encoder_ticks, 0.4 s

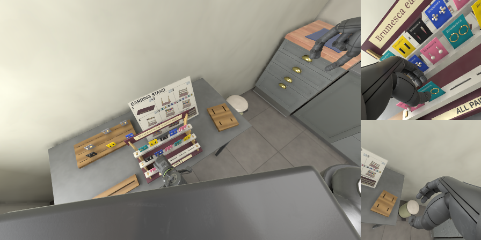R joints 75 105 -42 126 98 -81 26, 359 -401 1371, 0 0 -100, 100 0 0, 36, tips 13 15 104, 20 63 105, 5 63 105, -9 34 56, -18 32 50. L joints -24 2 -44 103 -66 -73 84, 290 51 884, 20 12 -97, -84 -48 -24, 19, tips 13 -23 104, 20 -55 105, 6 -55 105, -8 -34 55, -18 -33 50. Torso joints 920. Base. Camera 118 -12 1575, 51 -7 -86, -14 -99 0
2902,3240,1574,3481,3163,1130,2341,36,13,15,104,20,63,105,5,63,105,-9,34,56,-18,32,50,1772,2066,1549,3215,1294,1218,3003,19,13,-23,104,20,-55,105,6,-55,105,-8,-34,55,-18,-33,50,920,0,0,2048

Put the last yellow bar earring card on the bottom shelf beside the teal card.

2901,3240,1573,3481,3163,1130,2341,36,13,14,104,20,64,105,5,63,105,-8,34,55,-17,32,49,1736,2045,1549,3231,1185,1226,3015,18,13,-23,104,20,-54,105,6,-55,105,-8,-34,55,-18,-33,50,921,0,0,2048
